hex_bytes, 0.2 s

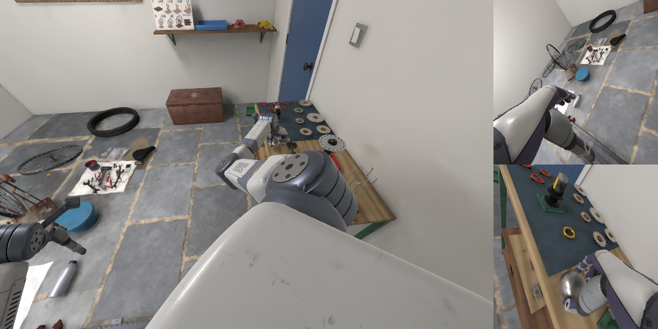R 163 624 719, 0 100 0, 73 0 68, 34, tips 15 13 124, 15 80 125, 6 45 63, -10 43 56, -22 42 51. L -526 518 154, 0 100 0, 88 0 -48, 96, tips 15 12 123, 21 -106 124, 4 -106 125, -13 -107 122, -28 -104 102. Base. Head -61 49. Camera 662, 0 75 66, 100 0 0

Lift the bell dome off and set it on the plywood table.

8037F98AB7F17FC7FCCBC800800800800800800800800800800800800800800800800800800800800800000800800800800800800800800800800800800800800800800800800800800
